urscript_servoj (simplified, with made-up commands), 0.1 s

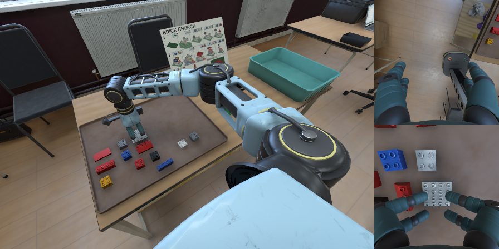R joints 79 34 -90 78 82 -82 59, 543 -171 36, 0 -1 -100, 97 -23 0, 26, tips 19 -21 109, 19 21 109, -19 21 109, -19 -21 109. L joints 142 71 -116 108 -67 108 -54, 397 339 314, 0 0 -100, 0 -100 0, 112, tips 19 66 131, 19 -66 131, -19 -66 131, -19 66 131. Torso joints 660. Head -44 50. Camera 109 -53 556, 46 -45 -77, -70 -72 0
right: servoj([1.3815, 0.5860, -1.5744, 1.3655, 1.4342, -1.4383, 1.0234])
right: rq_move(196)
right: set_thumb([0.019, -0.021, 0.109])
right: set_index([0.019, 0.021, 0.109])
right: set_middle([-0.019, 0.021, 0.109])
right: set_ring([-0.019, -0.021, 0.109])
left: servoj([2.4848, 1.2410, -2.0208, 1.8784, -1.1730, 1.8878, -0.9345])
left: rq_move(0)
left: set_thumb([0.019, 0.066, 0.131])
left: set_index([0.019, -0.066, 0.131])
left: set_middle([-0.019, -0.066, 0.131])
left: set_ring([-0.019, 0.066, 0.131])
set_torso([0.660])
set_head([-0.7692, 0.8728])

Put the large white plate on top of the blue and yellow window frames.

right: servoj([1.3757, 0.5829, -1.5764, 1.3591, 1.4306, -1.4319, 1.0208])
right: set_thumb([0.019, -0.021, 0.108])
right: set_middle([-0.019, 0.020, 0.108])
